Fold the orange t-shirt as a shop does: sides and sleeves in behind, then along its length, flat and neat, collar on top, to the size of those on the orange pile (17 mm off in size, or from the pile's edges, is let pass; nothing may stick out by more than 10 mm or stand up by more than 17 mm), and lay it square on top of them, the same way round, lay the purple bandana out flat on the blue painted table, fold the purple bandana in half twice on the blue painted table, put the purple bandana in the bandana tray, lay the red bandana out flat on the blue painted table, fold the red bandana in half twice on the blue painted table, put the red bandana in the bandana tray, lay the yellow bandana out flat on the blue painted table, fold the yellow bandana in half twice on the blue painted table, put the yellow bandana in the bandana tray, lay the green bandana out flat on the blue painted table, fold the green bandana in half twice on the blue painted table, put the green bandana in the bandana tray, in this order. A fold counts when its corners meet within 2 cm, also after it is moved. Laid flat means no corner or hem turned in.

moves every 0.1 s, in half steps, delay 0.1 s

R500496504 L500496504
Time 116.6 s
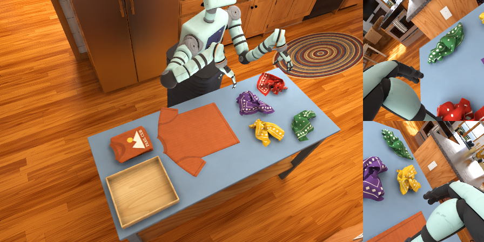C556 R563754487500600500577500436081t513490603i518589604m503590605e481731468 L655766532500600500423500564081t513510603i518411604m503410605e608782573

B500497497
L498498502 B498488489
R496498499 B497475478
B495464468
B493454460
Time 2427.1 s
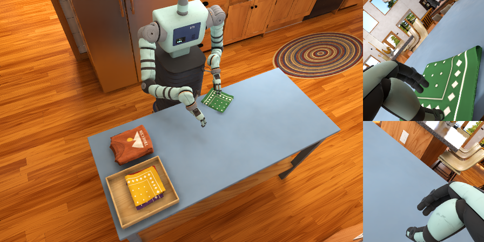C556 R528792444521597510552498415031t513517604i517561606m503561606e449777498 L559810519509594468475533591045t513490605i518433606m503433606e567804621

R485484508492498501500 L498480518483504496500
R483482510492498501500 L499482522479502495500
R481480510490498501500 L499484524477502495500
R481480508488500501500 L497486525477502495500
R481482508490500501500 L497492525479504495500
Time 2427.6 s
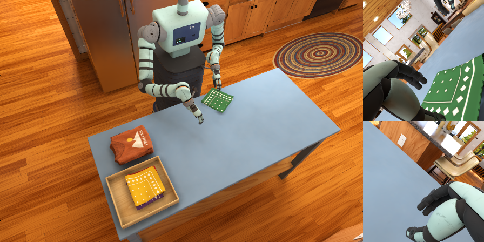C556 R523788446520598502554491416031t513517604i517561606m503561606e445778498 L559805524512587452479550584055t513494605i518427606m503426605e570802631

R481480510490498501500 L495498527479504495500
R481480510490498503500 L492502529481502496500e494482551
R479480511490498503500 L490508533483502496500
R479480509488498501500 L488512536483502496500
R481480508490498501500 L489514538483502496500
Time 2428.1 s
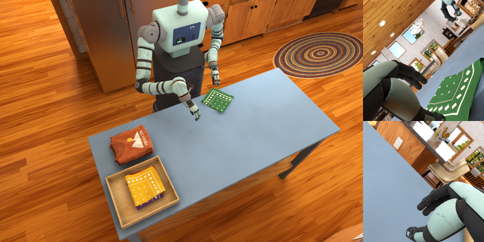C556 R518783448518598492555483418031t513517604i517561606m503561606e439779499 L557806531514576437483565574055t513495605i518426606m503426605e569796646

R483482510490498501500 L490514533483502496500
R483484510490498501500 L493514525484500498500
R485484508492500503500 L494516519486502498500e417486526
R487484506494500503500 L496522513487502496500e417490512
R487486506494498501500 L499530506490500497500e472498501
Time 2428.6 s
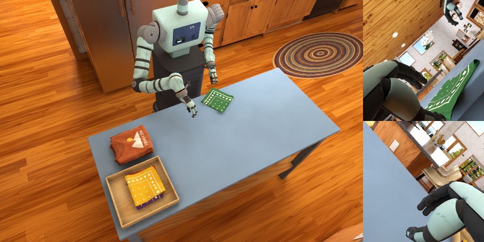C556 R513779450516597484556477421031t513517604i517561606m503561606e435779500 L555810538514566426486575564055t513495605i518426606m503426605e551791658

R489488505494498501500 L499532504490500497500e552506496
R493490505494500501500 L500528504487500496500e583506490
R497492504 L502522504490500497500
R499492504498500500500 L500516502492500499500
L498508502
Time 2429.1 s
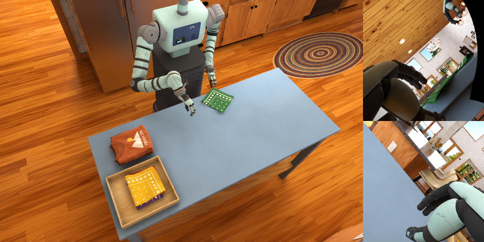C556 R511777450516597479557474422031t513517604i517561606m503561606e432779501 L555818539516558420488582557055t513495605i518426606m503426605e559792657

R496496502
hold
hold
hold
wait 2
R502498502
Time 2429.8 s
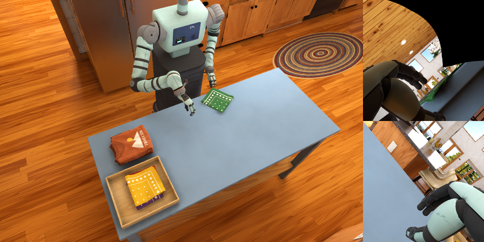C556 R511777450516597479557474422031t513517604i517561606m503561606e432779501 L554819539516557420488582556055t513495605i518426606m503426605e561792656

hold
R500496502
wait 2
L500500498
L499504494500502500500
L501504492
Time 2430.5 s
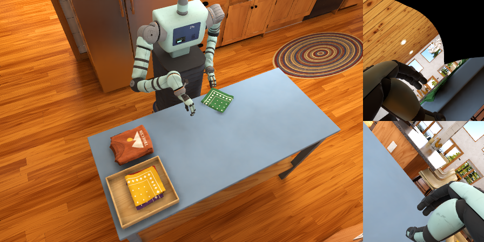C556 R511777450516597479557474422031t513517604i517561606m503561606e432779501 L554819538516557420488582556055t513495605i518426606m503426605e561792655

L501502492
L501500490
L502498486
L503496479
L503496475
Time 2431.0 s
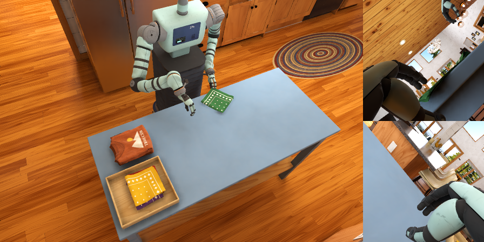C556 R511777450516596479557474422031t513517604i517561606m503561606e432779501 L555820535515557419489582556055t513495605i518426606m503426605e561794652

L503496475
L505496477
L503498477
L503498479
L502496488
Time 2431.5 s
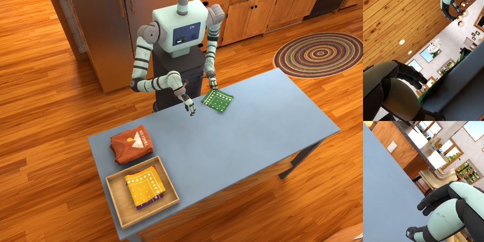C556 R511777450516597479557474422031t513517604i517561606m503561606e432779501 L556820528516557419489582556055t513495605i518426606m503426605e560798646

L501496492
hold
L500494502
L500488502
L500484502
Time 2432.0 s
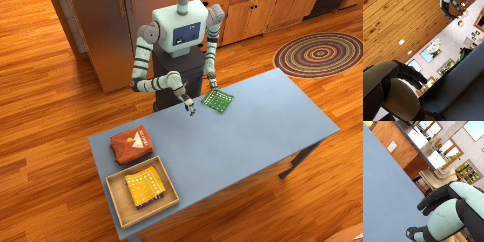C556 R511777450516597479557474422031t513517604i517561606m503561606e432779501 L556820525515557420489582556056t513495605i518426606m503426605e559798645

L500484502e484500504
L500484502e484500502
L500486502e488500501
L500486502e490500501
L498486502e490500503
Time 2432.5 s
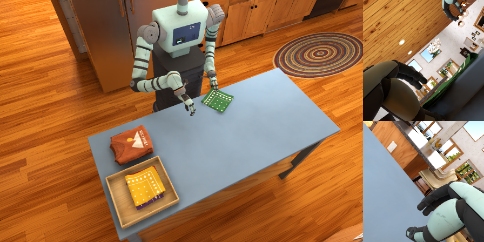C556 R511777450516596479557474422031t513517604i517561606m503561606e432779501 L556816525515557420489582556057t513496605i518426606m503426605e555798646

L499486504e490500503
L499488504e490498503
L498490502e492498501
L499490504e494498501
L500492504e494500503
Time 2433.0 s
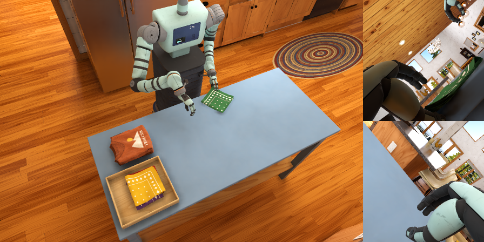C556 R511777450516596479557474422031t513517604i517561606m503561606e432779501 L556814526516557420489582556056t513495605i518426606m503426605e552798647

L500494502e496500500
L500496502e498500500
hold
hold
L498500502t500498500i500501500m500503500
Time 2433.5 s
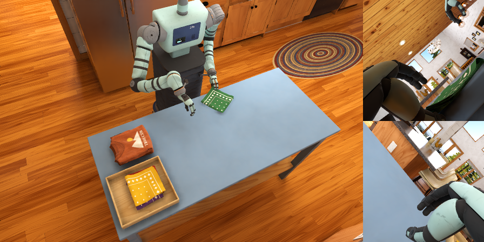C556 R511777450516597479557474422031t513517604i517561606m503561606e432779501 L556813526516557420489582556056t513495605i518426606m503426605e551798647

L497502504m500501500
L497502506t500492500i500504500m500503500
Lt500497500m500504500
L499500504502500500500t500496500i500504500m500505500
L500502504504500500500t500497500i500504500m500505500
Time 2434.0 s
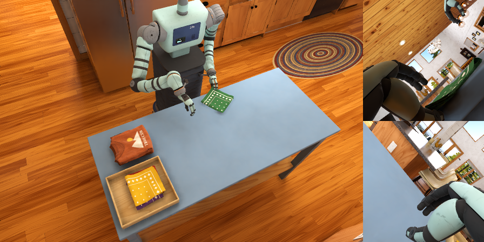C556 R511777450516597479557474422031t513517604i517561606m503561606e432779501 L556814527516557420489582556047t513490605i518430606m503430605e553798648

L500500504504500500500i500504500m500505500
L499500504504500501500t499494500i500507500m500505500
L499500504504500501500t499496500m500505500
L500500504504500501500t500494500i500506500m500505500
L500500504i500506500m500505500
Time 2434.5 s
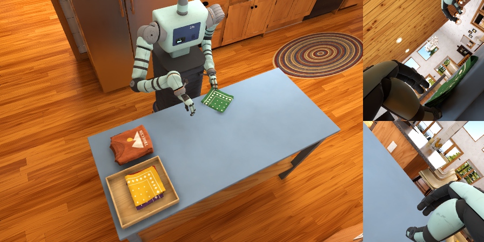C556 R511777450516597479557474422031t513517604i517561606m503561606e432779501 L556815527515561422489579560035t512485605i518437606m503438605e546797648

L499500504504500501500t500493500i500506500m500506500
L499502506i500506500m500505500
L499500504504500500500t500495500i500506500m500506500
Li500502500m500502500
L500498502t500494498i500505498m500502499
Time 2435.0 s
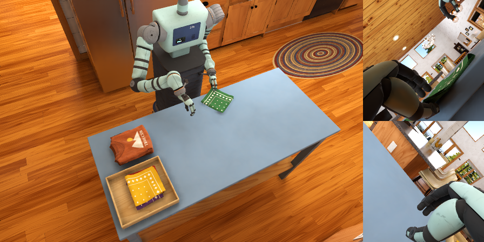C556 R511777450516597479557474422031t513517604i517561606m503561606e432779501 L555816528515564424488577563019t513478605i518446606m503445606e536796647

Lt500497500i500501500m500501500
Lt500496499i500504499m500502499
Lt501493498i500506499m500503499
L499496504t500497500i500503500m500504500
L499498506t500498501i500503501m500504501
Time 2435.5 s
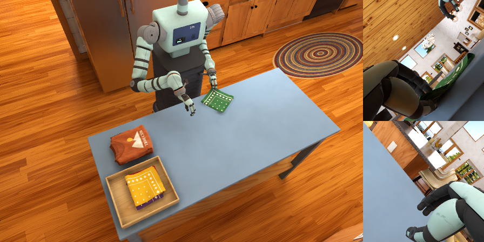C556 R511777450516597479557474422031t513517604i517561606m503561606e432779501 L555816528515564425488577563009t513471603i518452604m503448604e535796647

L499502506t499505501i500502501m500503501
L501504506i500504500m500505500
L501502506i500506500m500506500
Li500505500
Li500506499m500505500
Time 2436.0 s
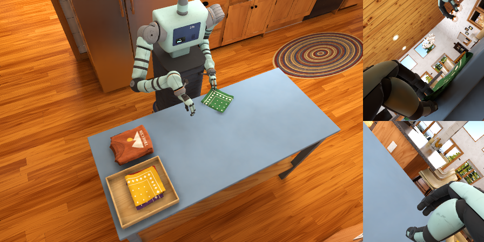C556 R511777450516597479557474422031t513517604i517561606m503561606e432779501 L555817529515564425488577563007t513475604i518455606m503455606e541796649

Li500506498m500506500
Lt500499500i500503499m500504500
Lt501491498i499506498m500503498
Lt501483496i498510496m501504497
Lt502479494i498513494m501506496
R500496502
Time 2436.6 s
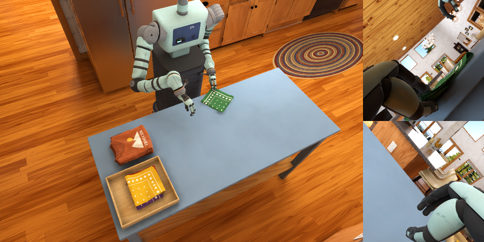C556 R511777450516597479557474422031t513517604i517561606m503561606e432779501 L555816529515564424488577563003t513474604i518459605m503458606e541796649

Lt502481493i499514493
Lm500507496
hold
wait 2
Li498514494e512502501
Le539504503
